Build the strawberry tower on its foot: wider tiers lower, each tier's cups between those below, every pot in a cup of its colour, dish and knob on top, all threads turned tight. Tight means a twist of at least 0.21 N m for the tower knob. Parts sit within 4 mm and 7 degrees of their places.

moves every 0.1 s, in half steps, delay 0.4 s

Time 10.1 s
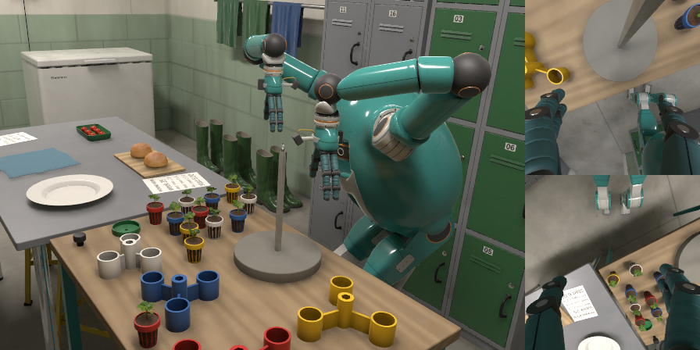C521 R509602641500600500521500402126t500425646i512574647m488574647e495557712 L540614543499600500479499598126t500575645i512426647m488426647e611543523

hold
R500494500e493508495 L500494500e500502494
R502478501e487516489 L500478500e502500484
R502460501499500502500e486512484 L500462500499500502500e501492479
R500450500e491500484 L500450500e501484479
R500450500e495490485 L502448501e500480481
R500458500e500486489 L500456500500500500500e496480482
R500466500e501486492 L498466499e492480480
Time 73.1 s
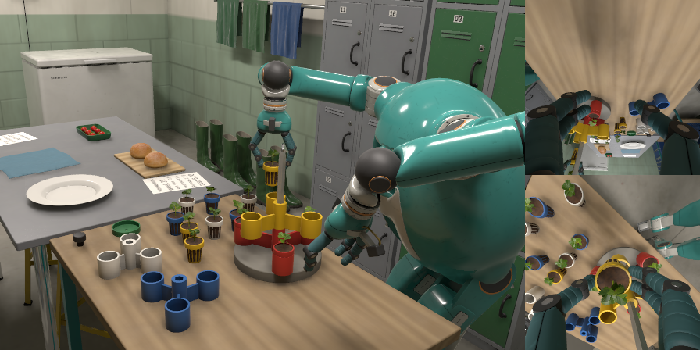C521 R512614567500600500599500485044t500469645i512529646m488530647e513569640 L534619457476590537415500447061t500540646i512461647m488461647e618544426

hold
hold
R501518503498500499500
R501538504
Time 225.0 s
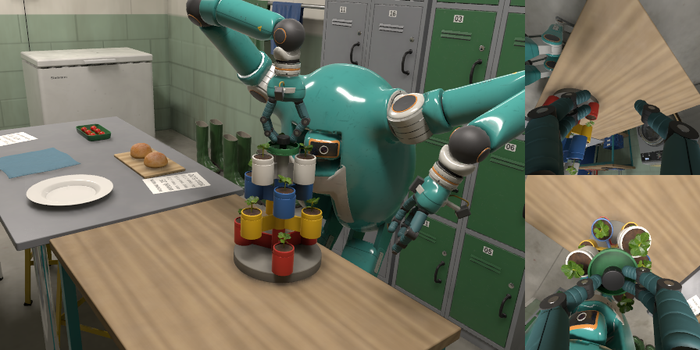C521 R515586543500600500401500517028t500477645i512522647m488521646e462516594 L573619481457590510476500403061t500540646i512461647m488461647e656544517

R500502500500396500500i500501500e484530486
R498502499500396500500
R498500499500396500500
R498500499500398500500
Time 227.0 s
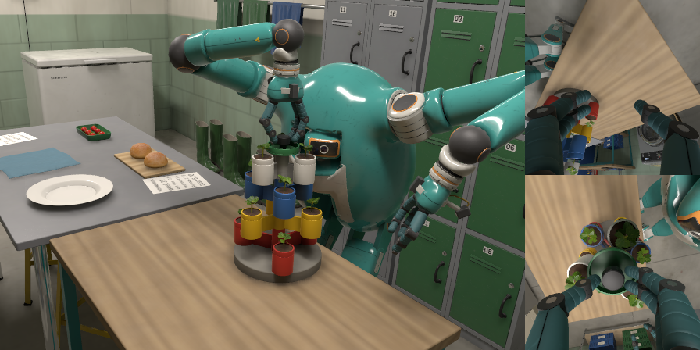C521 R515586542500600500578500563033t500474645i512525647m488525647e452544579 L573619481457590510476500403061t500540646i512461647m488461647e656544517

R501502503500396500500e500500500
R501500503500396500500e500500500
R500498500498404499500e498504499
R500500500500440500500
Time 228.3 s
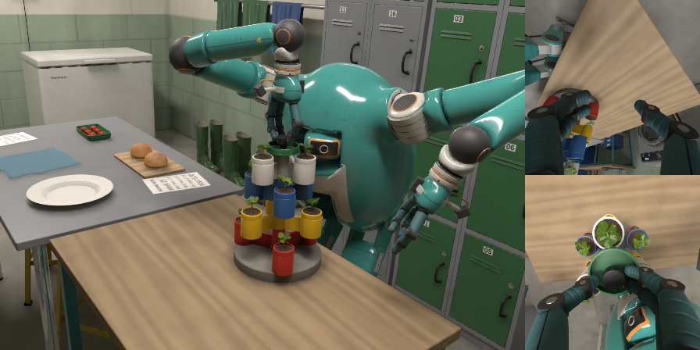C521 R515586542500600500447500585030t500476645i512523647m488523647e453545579 L573619481457590510476500403061t500540646i512461647m488461647e656544517

R500500500500542500500t500508497i500491498m500495498
R499500497500580500500t500511497i500491498m500494498e503478510
R499500497500598500500t500510497m500494498
R498500499500602500500e505468515
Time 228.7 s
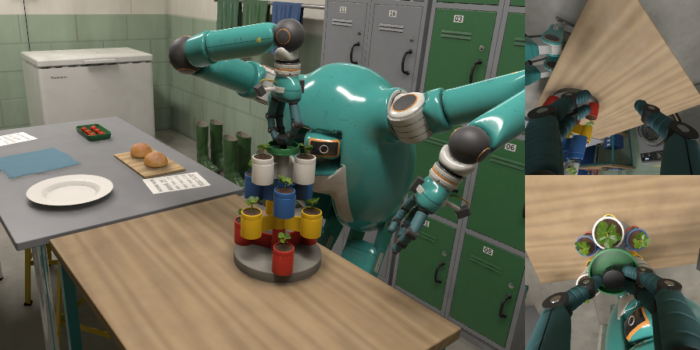C521 R515586542500600500447500585025t500478646i512522647m488520647e453545579 L573619481457590510476500403061t500540646i512461647m488461647e656544517

R498500499500602500500i500491498m500493498
R498500499502602501500
R498500499502602501500e507468515
R498500499500602500500
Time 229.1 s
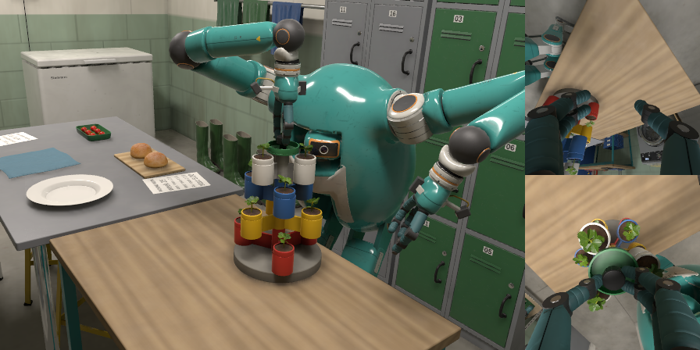C521 R515586542500600500504500600023t500480645i512520647m488519646e453539582 L573619481457590510476500403061t500540646i512461647m488461647e656544517

R498500499500602500500
R498500499500602500500e509470516
R497500501500602500500
R497500501499602502500t500510496i500491497e510468519
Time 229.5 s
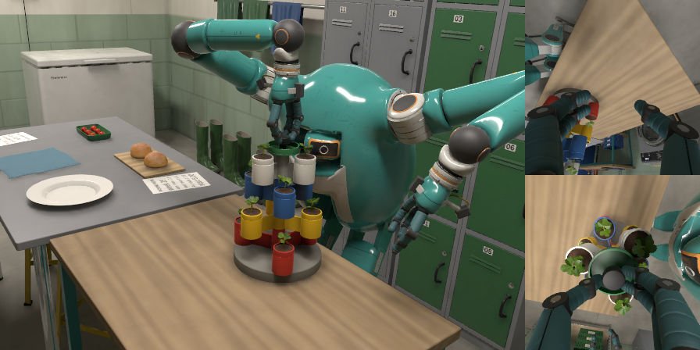C521 R515586542500600500573500569023t500480645i512520647m488519646e454533585 L573619481457590510476500403061t500540646i512461647m488461647e656544517

R497500501500602500500t500511496i500490497
R499500502500602500500m500492497e515468518
R499500502500600500500t500512495i500489496
R499500502500600500500e519468518
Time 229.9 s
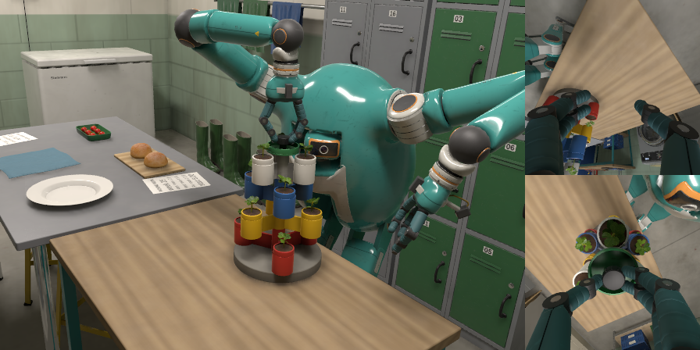C521 R514586542500600500600500508023t500480645i512520647m488519646e455528588 L573619481457590510476500403061t500540646i512461647m488461647e656544517

R499500502500602500500e509482510
R499498502500602500500t500512496e503494503
R500498500500602500500e502498501
R500498500502596501500e502498501
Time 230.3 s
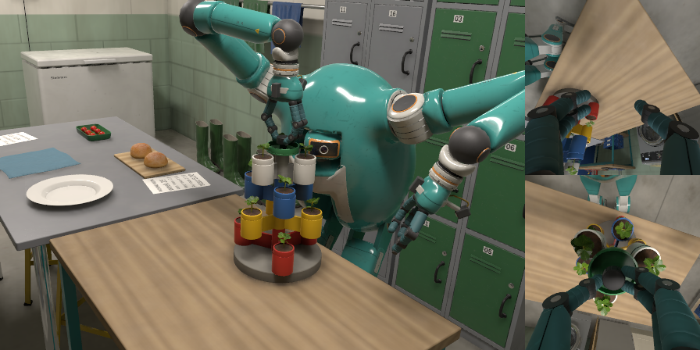C521 R514586542500600500577500437022t500480645i512520647m488519646e458521591 L573619481457590510476500403061t500540646i512461647m488461647e656544517

R500498500500560500500
hold
R500498500500504500500
hold
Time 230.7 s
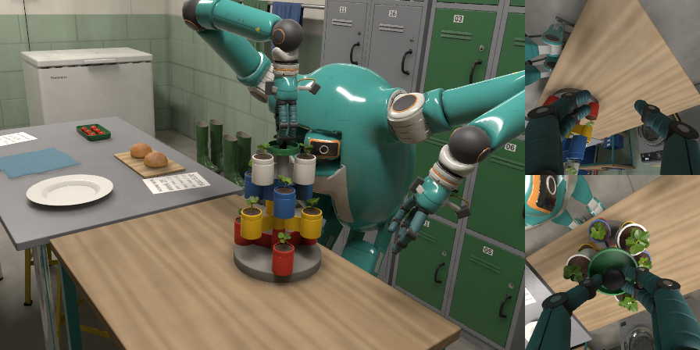C521 R514586543500600500512500401022t500480645i512520647m488518646e460519593 L573619481457590510476500403061t500540646i512461647m488461647e656544517

hold
R499500502500536500500t500516494i500487496m500489497e500500500
R499500502500574500500t500524489i500480493m500483494e500500500
R500498500500588500500t500527487i500478491m500481492e497506497
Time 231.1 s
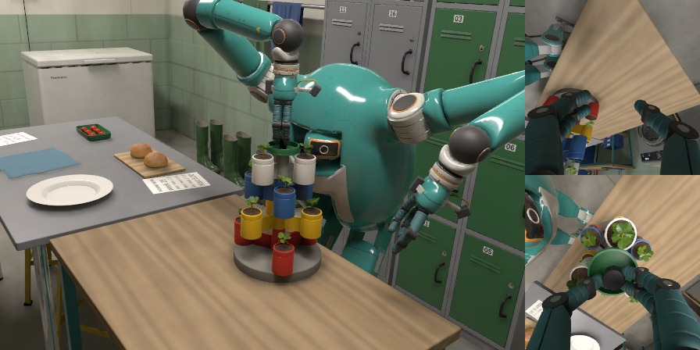C521 R514586543500600500485500401023t500479645i512520647m488518646e460518593 L573619481457590510476500403061t500540646i512461647m488461647e656544517

R500498500500590500500i500478491m500481492
R500498500500590500500t500527487m500481492e500500500
R500498500500582500500
R500498500500552500500
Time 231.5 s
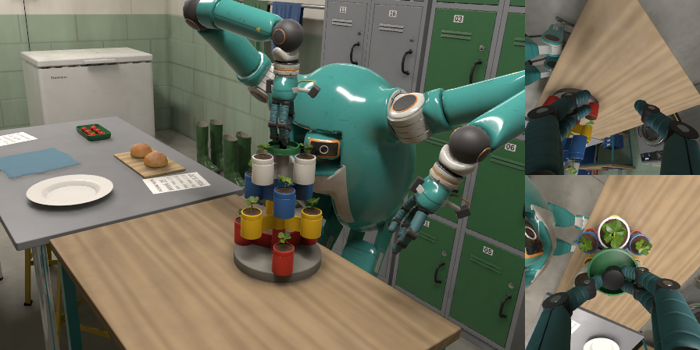C521 R514586543500600500451500413021t500480645i512519647m488518646e460519593 L573619481457590510476500403061t500540646i512461647m488461647e656544517

hold
hold
hold
R500498500500524500500e495508496
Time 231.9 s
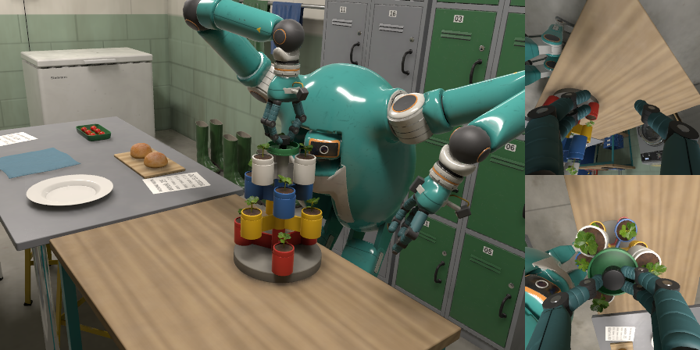C521 R515586543500600500412500453021t500480645i512519647m488517646e460518593 L573619481457590510476500403061t500540646i512461647m488461647e656544517

R500498500500548500500e496508494
R500498500500556500500
R500498500500556500500
R500498500500558500500
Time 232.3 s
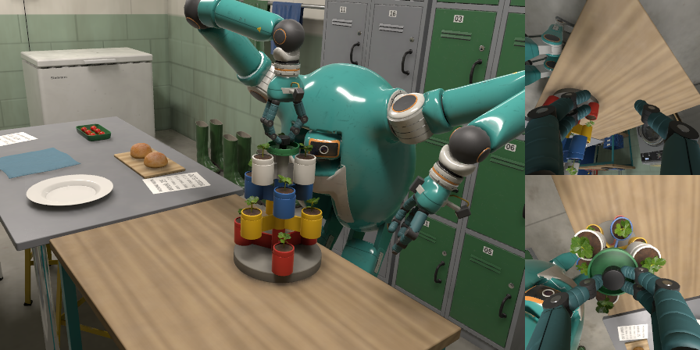C521 R515586543500600500408500460021t500480645i512519647m488517646e461518593 L573619481457590510476500403061t500540646i512461647m488461647e656544517

R500498500500558500500
R500498500500556500500
R500498500500552500500
R500498500500534500500
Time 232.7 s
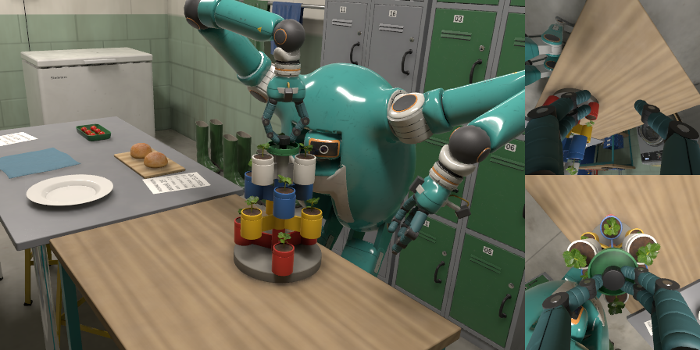C521 R515586543500600500400500497021t500480645i512519647m488517646e461517593 L573619481457590510476500403061t500540646i512461647m488461647e656544517

hold
hold
Rt500521491i500483494m500485494
R500498500500502500500t500507498i500494499m500495499
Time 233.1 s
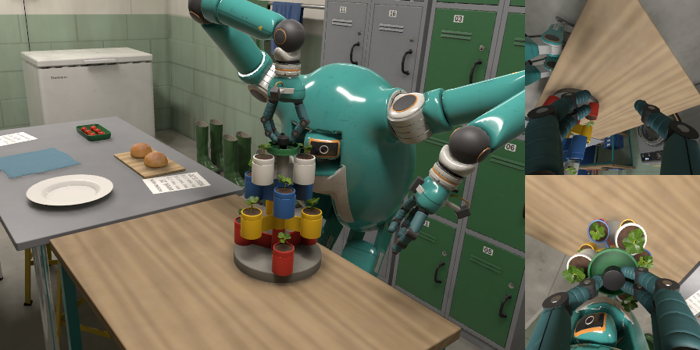C521 R515586543500600500408500538021t500480645i512519647m488517646e464514595 L573619481457590510476500403061t500540646i512461647m488461647e656544517

Rt500499500i500501500m500501500
R500498500500494500500t500498500i500502500m500502500e503496503
R499500502501456498500t500497500i500503500m500503500e493510495
R499500502502416501500t500497500i500504500m500504500
R497500501500398500500
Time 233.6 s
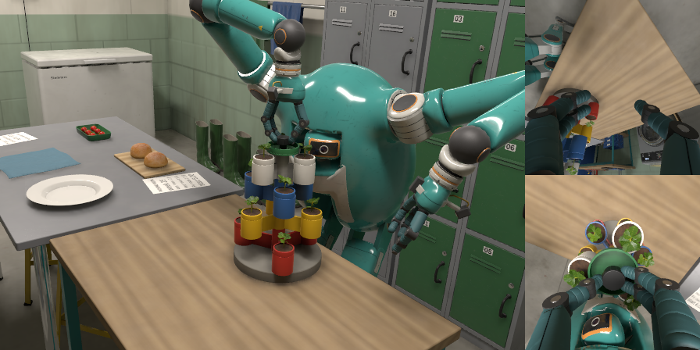C521 R515586543500600500410500543023t500479645i512520647m488518646e464514595 L573619481457590510476500403061t500540646i512461647m488461647e656544517

R497500501500394500500e476532485
R497502501500392500500t500499500m500502500
R500500500500392500500
R498500499500394500500t500499500e484530486
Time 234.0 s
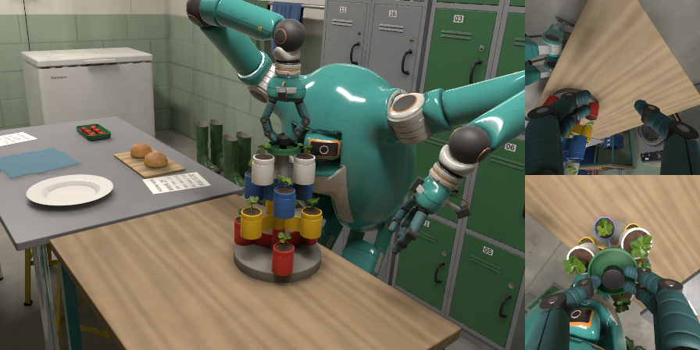C521 R515586543500600500400500502030t500476646i512524647m488522647e462516594 L573619481457590510476500403061t500540646i512461647m488461647e656544517

R498500499500394500500
R498500499500394500500
R498500499500400500500e488530485
R498500499500438500500
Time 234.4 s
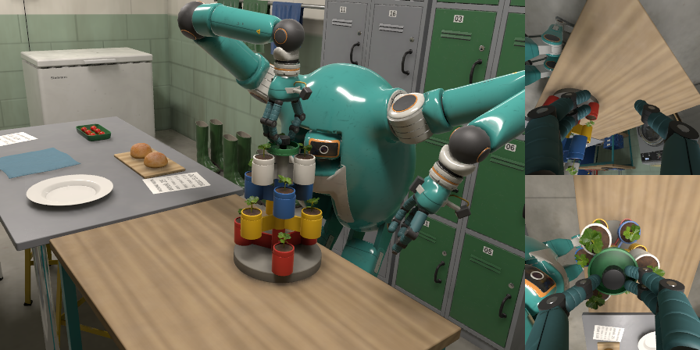C521 R514586543500600500430500429033t500475646i512525647m488524647e457524590 L573619481457590510476500403061t500540646i512461647m488461647e656544517

R500500500500478500500
hold
hold
hold
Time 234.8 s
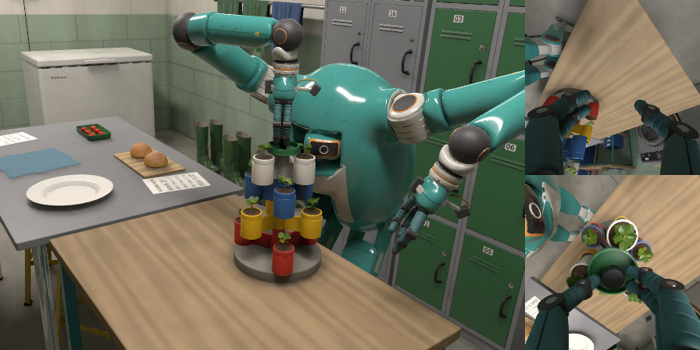C521 R514586543500600500499500400034t500474646i512525647m488525647e454531586 L573619481457590510476500403061t500540646i512461647m488461647e656544517

hold
R500502500
hold
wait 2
Rt500505500i500494499m500495500
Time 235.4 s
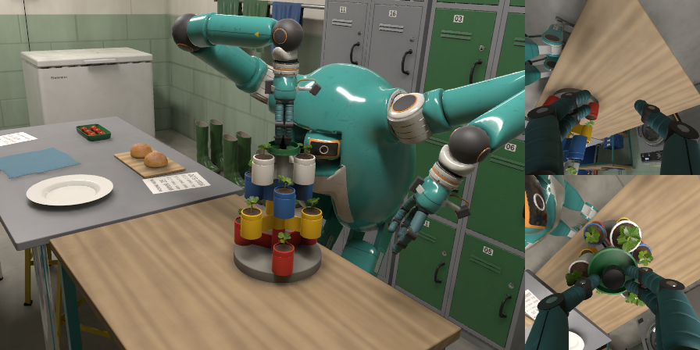C521 R514586543500600500501500400034t500474646i512525647m488525647e454531586 L573619481457590510476500403061t500540646i512461647m488461647e656544517

hold
Rt500505500i500494500m500495500
Rt500505500i500499500m500495500
Rt500500499m500495500
Rt500502499i500498499m500499499
Rt500512496i500489497m500492497
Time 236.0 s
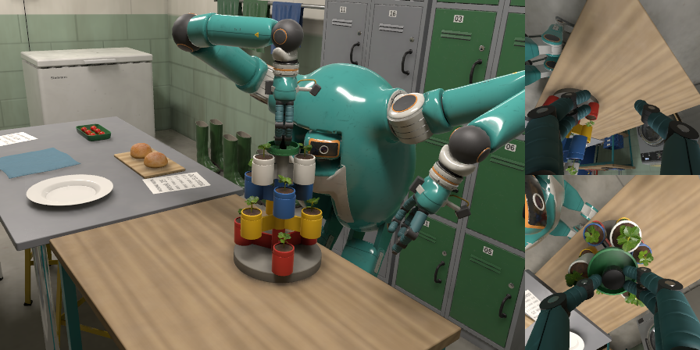C521 R514586543500600500500500400027t500477646i512522647m488521647e454531586 L573619481457590510476500403061t500540646i512461647m488461647e656544517

Rt500522491i500482494m500485494
R500500500t500525489i500480493m500482493
Ri500480492
R500500500500510500500t500524489i500479492
R500500500500528500500t500525488m500483493
R500500500502532501500t500527487i500478491m500481492
R500500500502518501500
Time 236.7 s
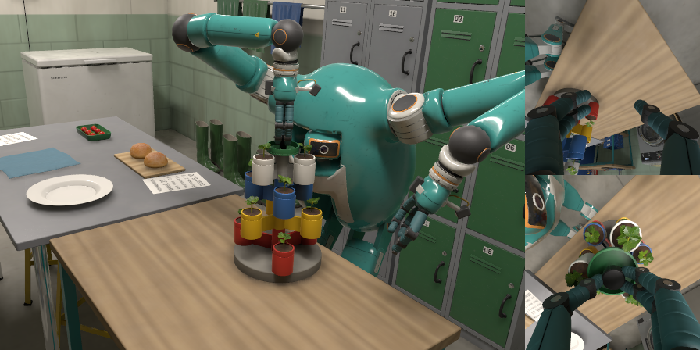C521 R514586543500600500501500400021t500480645i512520647m488517646e454531586 L573619481457590510476500403061t500540646i512461647m488461647e656544517

R500500500500506500500
hold
hold
Rt500514495i500488497m500490497
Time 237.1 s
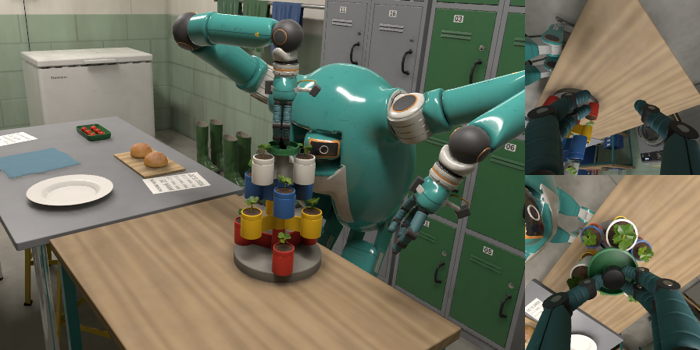C521 R514586543500600500486500401021t500480645i512520646m488517646e454530587 L573619481457590510476500403061t500540646i512461647m488461647e656544517

Rt500499500i500499500m500499500
Rt500499500i500501500m500501500
R500496500t500498500i500503500m500503500
R500482500t500497500i500504500m500503500
R496466505t500493500i500508500m500509500
R480454520t500484500i500515500m500516500
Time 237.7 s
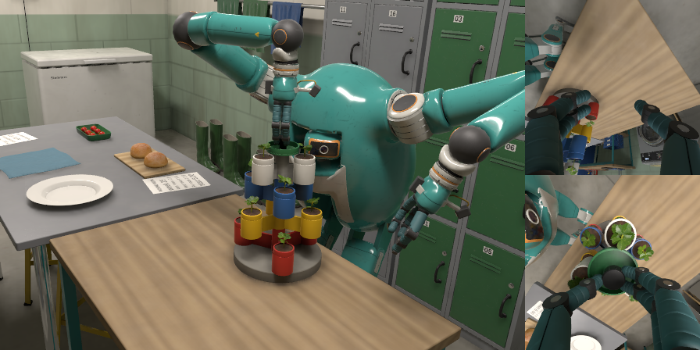C521 R514586543500600500484500401023t500479645i512520647m488518646e454530587 L573619481457590510476500403061t500540646i512461647m488461647e656544517

R463448538t500478500i500521500m500523500e475478551
R448452556t500476500i500524500m500526500e465482566
R438458567e456490580
R434470572i500509499
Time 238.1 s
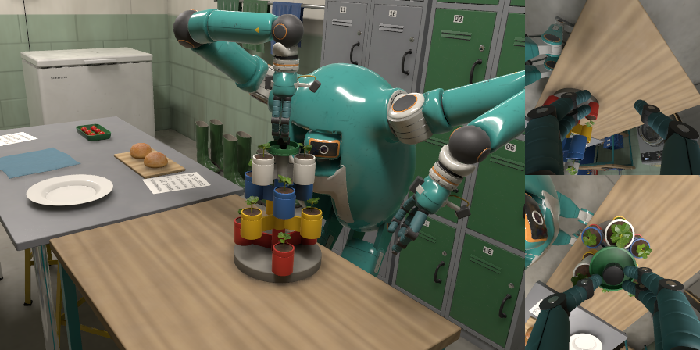C521 R514583543500600500483500401032t500475646i512525647m488522647e455529588 L573619481457590510476500403061t500540646i512461647m488461647e656544517

R435480574
R440494572
R446504566t500499500
R458508551
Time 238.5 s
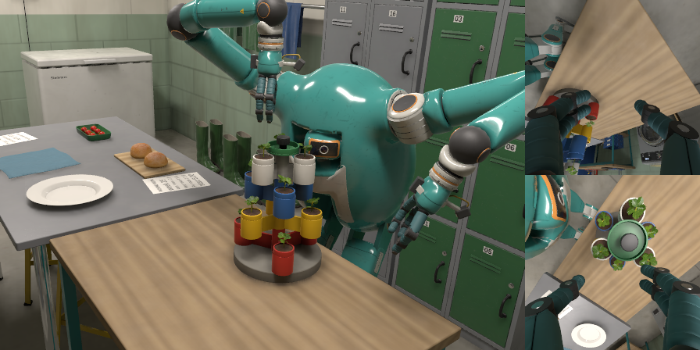C521 R503572554500600500483500401083t500449646i512550647m488549647e447526602 L573619481457590510476500403061t500540646i512461647m488461647e656544517

R473508535
R486506516
hold
R500500500
